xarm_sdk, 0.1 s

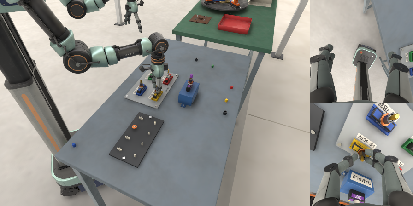R 488 -234 888, 0 0 -100, 16 99 0, 16, tips 0 -17 145, 12 16 146, -12 16 147. L 509 259 994, 0 0 -100, 31 -95 0, 126, tips 0 75 145, 12 -74 147, -12 -74 147. Base. Camera 231 -929 1512, 23 67 -70, 94 -33 0
right.set_servo_cartesian([487.9, -233.6, 888.1, 179.8, -0.2, 170.9])
right.set_gripper_position(108)
right.move_thumb(0.0, -17.1, 145.3)
right.move_index(11.5, 16.0, 146.5)
right.move_middle(-11.5, 16.2, 146.6)
left.set_servo_cartesian([509.0, 258.5, 994.1, 179.9, -0.2, 18.3])
left.set_gripper_position(850)
left.move_thumb(0.0, 75.1, 145.5)
left.move_index(11.5, -74.1, 146.5)
left.move_middle(-11.5, -74.1, 146.5)
base.move(0.0, 0.0, 0.0)

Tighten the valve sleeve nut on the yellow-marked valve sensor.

right.set_servo_cartesian([488.9, -233.5, 888.2, 179.8, -0.3, 198.9])
right.move_thumb(0.0, -16.4, 145.4)
right.move_index(11.5, 16.1, 146.4)
right.move_middle(-11.5, 16.3, 146.5)
left.set_servo_cartesian([509.0, 258.7, 994.0, 180.0, -0.1, 18.3])
base.move(0.1, 0.0, 0.0)
